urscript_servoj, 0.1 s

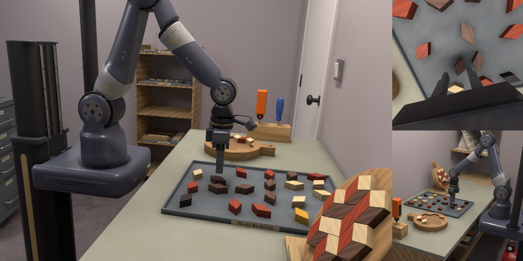R joints 1 29 105 1 46 -6, 433 -4 62, 0 1 -100, 7 -100 -1, 44. Torso joints 515. Base. Camera 513 -855 404, -17 95 -27, 98 19 4
servoj([0.0171, 0.5116, 1.8312, 0.0107, 0.7978, -0.0988])
rq_move(154)
set_torso([0.515])
set_base([0.000, 0.000, 0.0000])

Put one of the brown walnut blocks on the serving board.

servoj([0.0272, 0.5268, 1.8351, 0.0105, 0.7792, -0.0741])
set_base([0.000, 0.000, 0.0003])
